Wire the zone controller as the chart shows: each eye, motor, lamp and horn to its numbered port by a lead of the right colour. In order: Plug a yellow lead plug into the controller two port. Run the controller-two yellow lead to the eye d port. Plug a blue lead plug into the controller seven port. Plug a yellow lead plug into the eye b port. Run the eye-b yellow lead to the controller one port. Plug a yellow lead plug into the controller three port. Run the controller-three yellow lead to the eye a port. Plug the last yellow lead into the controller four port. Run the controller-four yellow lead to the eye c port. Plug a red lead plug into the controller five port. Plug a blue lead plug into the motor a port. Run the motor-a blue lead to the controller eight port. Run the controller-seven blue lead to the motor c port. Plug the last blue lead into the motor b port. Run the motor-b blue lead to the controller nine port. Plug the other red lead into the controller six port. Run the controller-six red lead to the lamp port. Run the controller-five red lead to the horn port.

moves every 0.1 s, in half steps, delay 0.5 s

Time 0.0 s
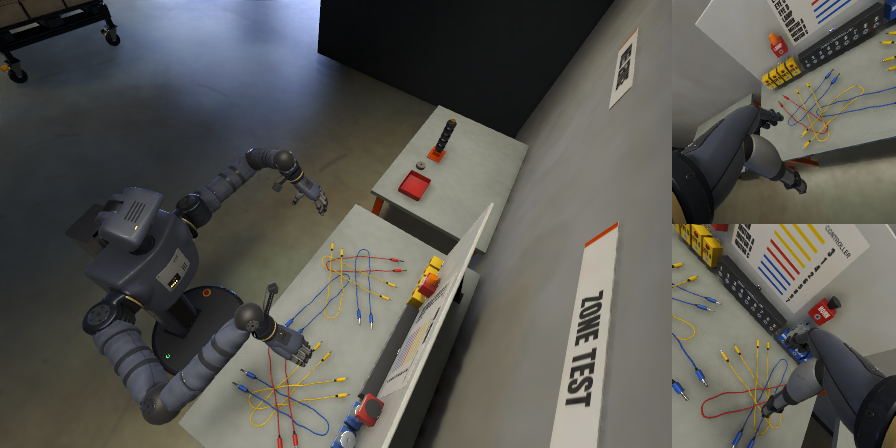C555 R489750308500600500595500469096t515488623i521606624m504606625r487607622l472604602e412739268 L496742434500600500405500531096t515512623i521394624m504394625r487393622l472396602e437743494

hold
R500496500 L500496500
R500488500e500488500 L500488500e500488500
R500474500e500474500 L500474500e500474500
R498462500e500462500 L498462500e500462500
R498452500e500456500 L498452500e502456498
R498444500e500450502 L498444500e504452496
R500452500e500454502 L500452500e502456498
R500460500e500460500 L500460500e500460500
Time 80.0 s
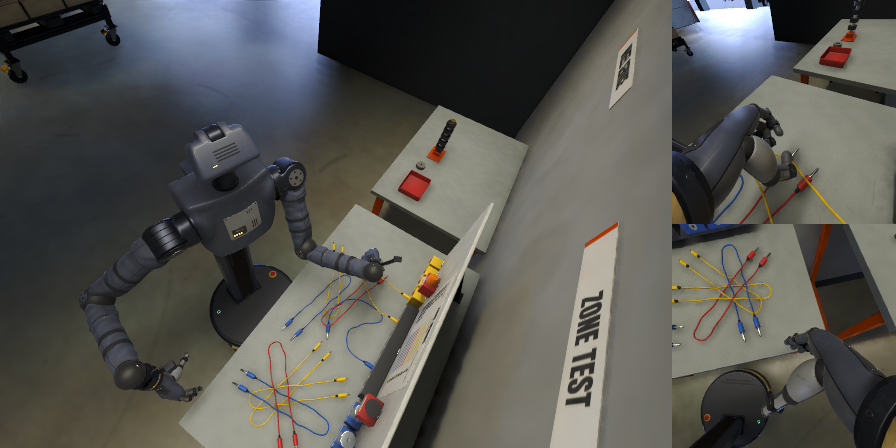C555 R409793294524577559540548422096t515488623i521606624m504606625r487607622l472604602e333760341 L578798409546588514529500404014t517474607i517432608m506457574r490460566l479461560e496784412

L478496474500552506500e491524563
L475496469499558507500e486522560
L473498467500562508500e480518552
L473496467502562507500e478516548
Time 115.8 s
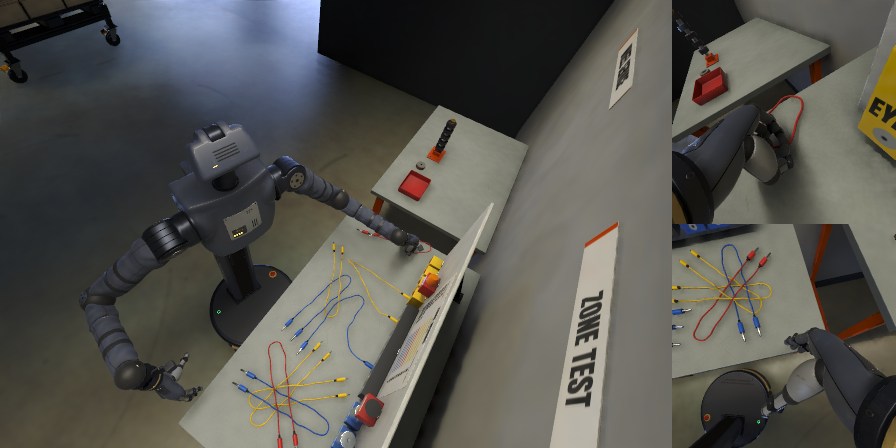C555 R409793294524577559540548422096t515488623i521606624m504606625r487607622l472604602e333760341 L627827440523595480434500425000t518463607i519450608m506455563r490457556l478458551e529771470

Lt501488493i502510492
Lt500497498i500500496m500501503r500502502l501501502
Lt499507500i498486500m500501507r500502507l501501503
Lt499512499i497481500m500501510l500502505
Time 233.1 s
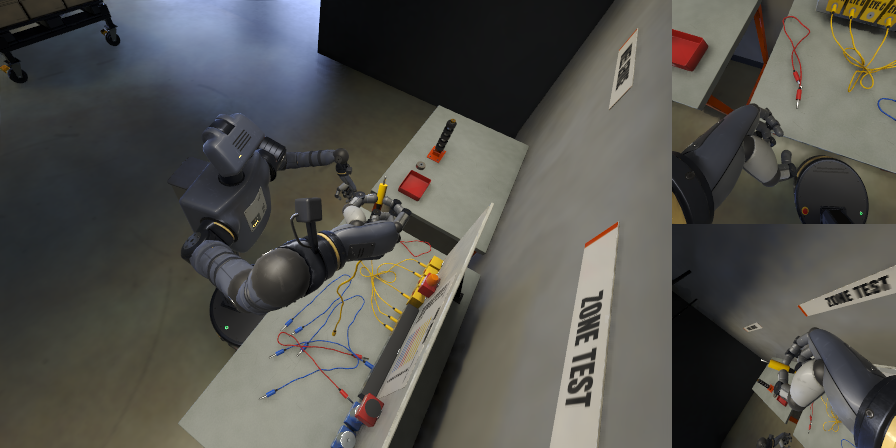C555 R526598332523519595597500476001t517534606i519556608m507545563r490542556l478542551e468663315 L536793485465579449410457494013t517473606i517433608m506457574r490460566l478461559e458774525

hold
hold
hold
hold
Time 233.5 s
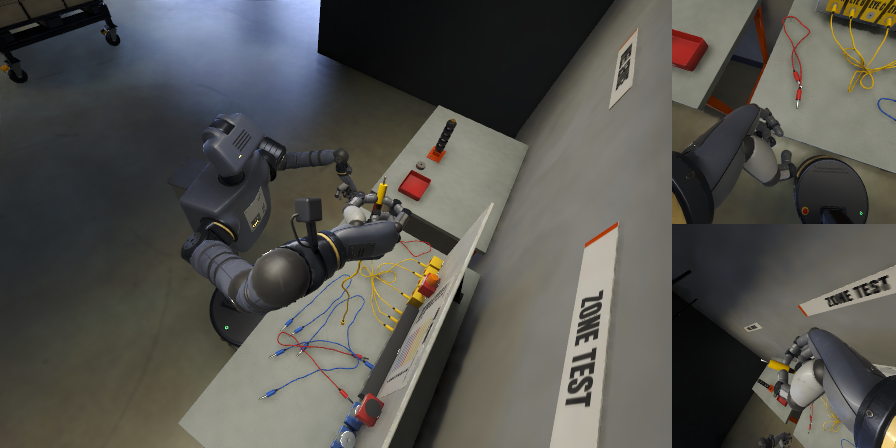C555 R526598332523519595597500476001t517534606i519556608m507545563r490542556l478542551e468663315 L536793485465579449410457494013t517473606i517433608m506457574r490460566l478461559e458774525

hold
hold
hold
hold
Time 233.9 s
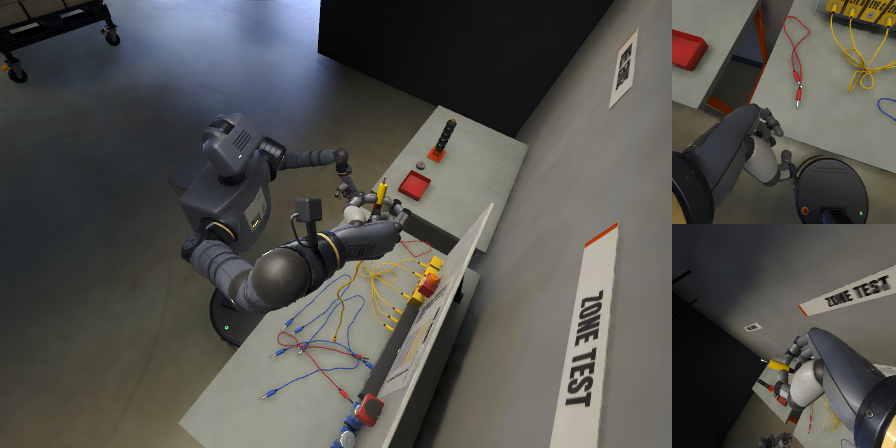C555 R526598332523519595597500476001t517534606i519556608m507545563r490542556l478542551e468663315 L536793485465579449410457494013t517473606i517433608m506457574r490460566l478461559e458774525

hold
hold
hold
hold
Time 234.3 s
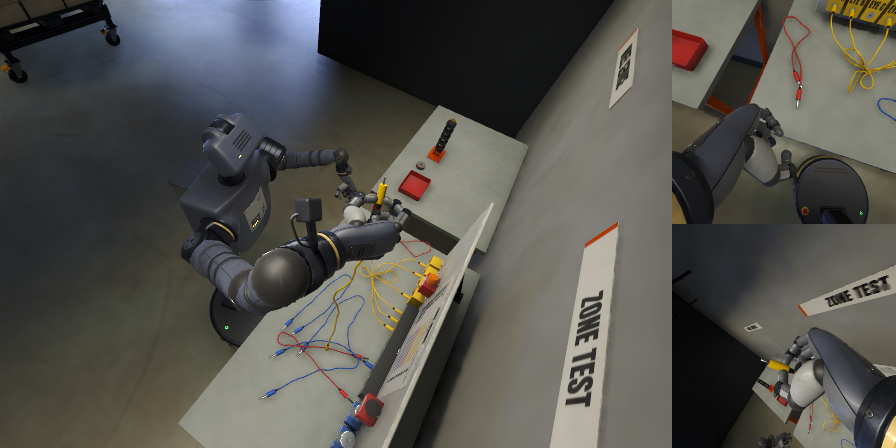C555 R526598332523519595597500476001t517534606i519556608m507545563r490542556l478542551e468663315 L536793485465579449410457494013t517473606i517433608m506457574r490460566l478461559e458774525

hold
hold
hold
hold
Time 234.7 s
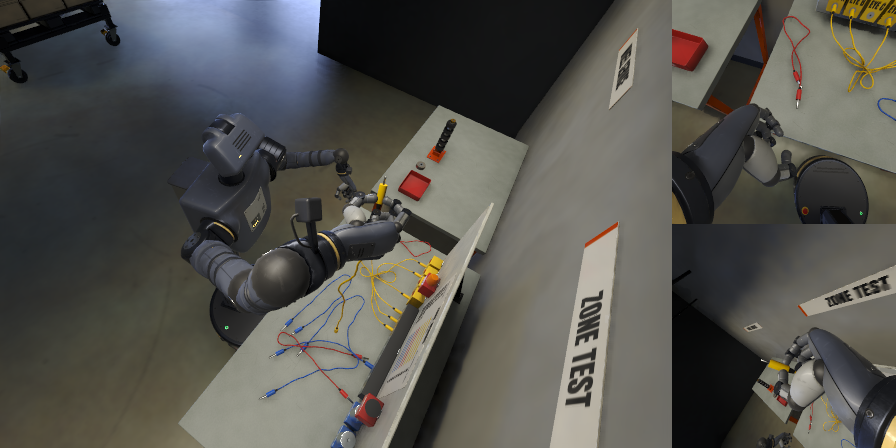C555 R526598332523519595597500476001t517534606i519556608m507545563r490542556l478542551e468663315 L536793485465579449410457494013t517473606i517433608m506457574r490460566l478461559e458774525

hold
R503504503
R506510506498502501500
R511518513498504501500
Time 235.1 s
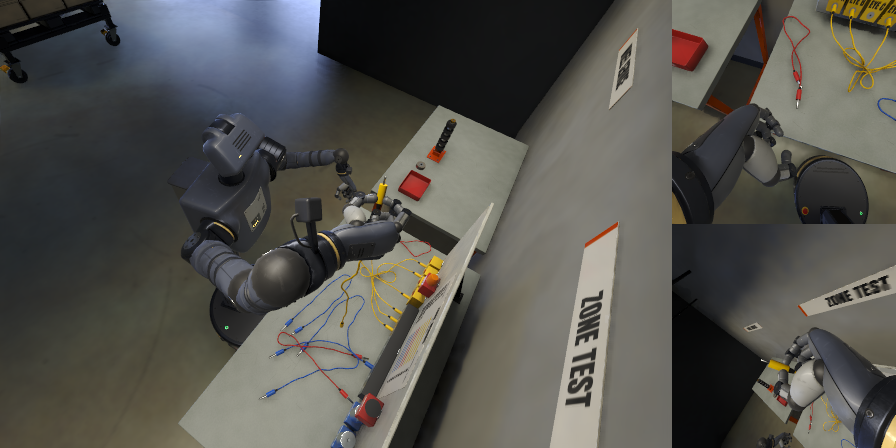C555 R526598332523519595597500476001t517534606i519556608m507545563r490542556l478542551e468663315 L536793485465579449410457494013t517473606i517433608m506457574r490460566l478461559e458774525

R517526520496506501500
R523534526494508502500
R524540530494508502500
R525542532494508502500
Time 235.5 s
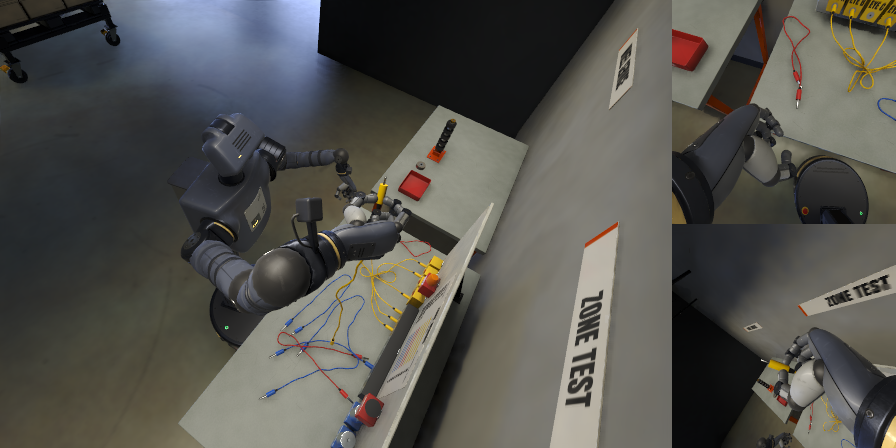C555 R527598332524519595597500476001t517534606i519556608m507545563r490542556l478542551e469663315 L536793485465579449410457494013t517473606i517433608m506457574r490460566l478461559e458774525

R525540532494508502500
R525540532494508502500
R525540532494508502500
R527540531494508502500
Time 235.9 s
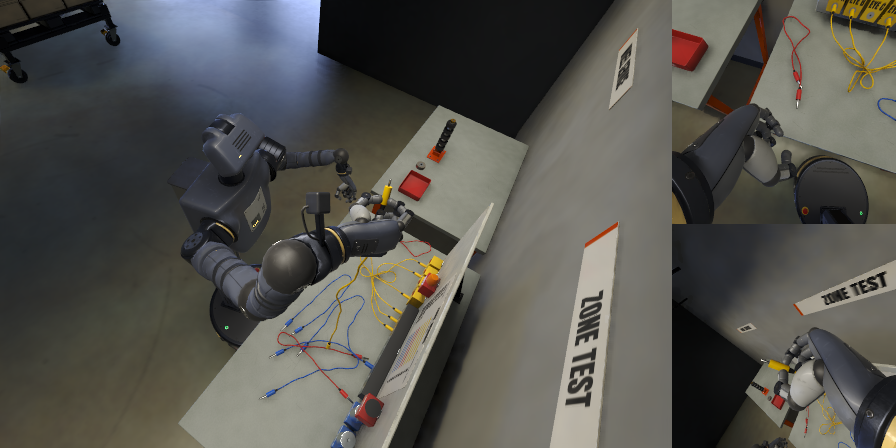C555 R531605337528523593596500471001t517534606i519556608m507545563r490542556l478542551e473670313 L536793485465579449410457494013t517473606i517433608m506457574r490460566l478461559e458774525

R527542531494508502500e511532494
R525542532494508502500
R524540530494508502500
R524540530495508504500
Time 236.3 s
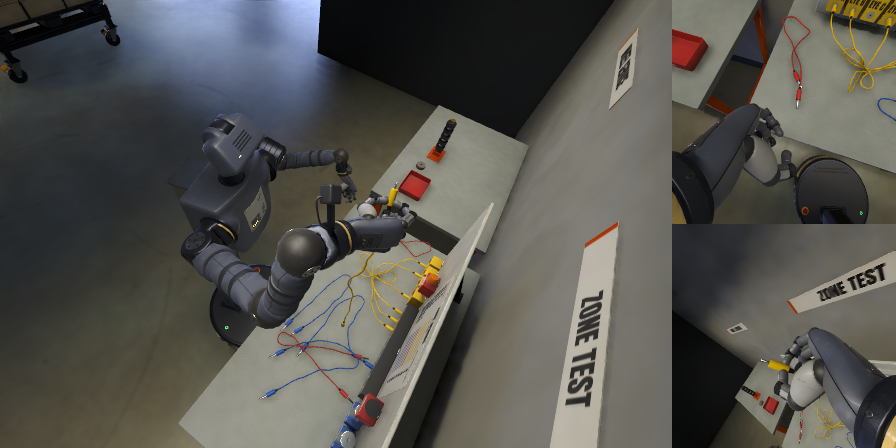C555 R537614344534527590594500465001t517534606i519556608m507545563r490542556l478542551e478679312 L536793485465579449410457494013t517473606i517433608m506457574r490460566l478461559e458774525

R525544532495508504500
R524554528493508504500
R519566521491506505500
R511584513489504506500
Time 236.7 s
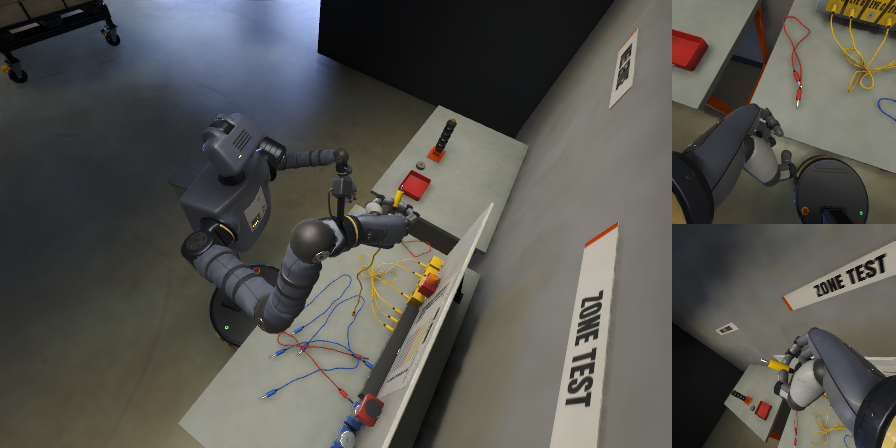C555 R542623350539531587591499459001t517534606i519556608m507545563r490542556l478542551e481686311 L536793485465579449410457494013t517473606i517433608m506457574r490460566l478461559e458774525

R507600508487502506500
R506610513487498506500
R507614521485494507500
R509614535486492509500
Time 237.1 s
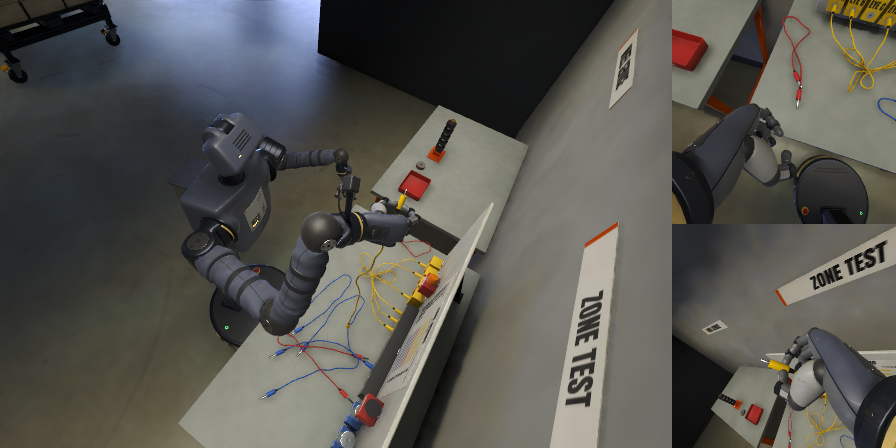C555 R548634356543536583589500454001t517534606i519556608m507545563r490542556l478542551e483692311 L536793485465579449410457494013t517473606i517433608m506457574r490460566l478461559e458774525

R512610551486490509500e497558499
R515608562485486507500
R516606564485484507500
R517606566485484507500
